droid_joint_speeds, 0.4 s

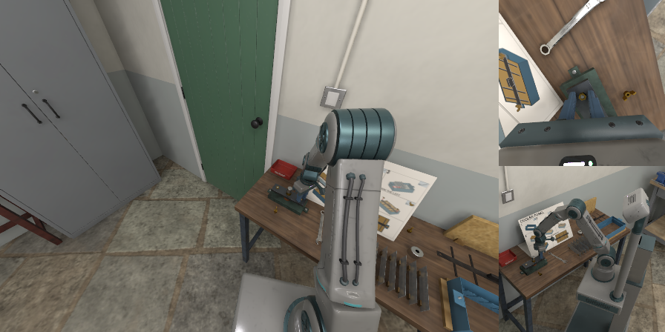R joints -11 31 -11 113 10 37 131, 522 18 70, 0 0 -100, -67 74 1, 22. Torso joints 493. Base. Camera 5 166 711, 72 14 -67, 19 -98 0

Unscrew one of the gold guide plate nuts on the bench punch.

[-0.10, 0.01, -0.14, 0.01, 0.13, 0.01, 0.45, 1.00, 0.000, 0.000, 0.000, 0.000]
